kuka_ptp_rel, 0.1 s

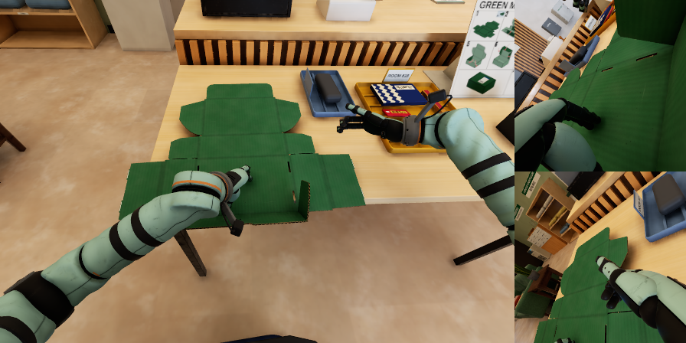R joints 31 60 -7 88 141 -71 64, 549 -273 924, -15 99 -6, 88 10 -46, 0, tips 54 81 67, 19 68 88, 4 70 94. L joints 50 22 -46 112 45 -93 57, 497 -24 794, 18 0 -98, -78 61 -14, 81, tips 11 12 103, 18 -88 105, 3 -90 105. Torso joints 168. Base. Head -8 39. Camera 192 -14 1275, 60 -11 -79, -14 -99 3

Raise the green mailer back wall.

R: PTP_REL {A1 4.58, A2 -2.50, A3 -2.65, A4 -7.67, A5 3.05, A6 -4.89, A7 0.33}
L: PTP_REL {A1 -1.30, A2 0.76, A3 -1.57, A4 1.52, A5 -6.09, A6 3.01, A7 -0.53}
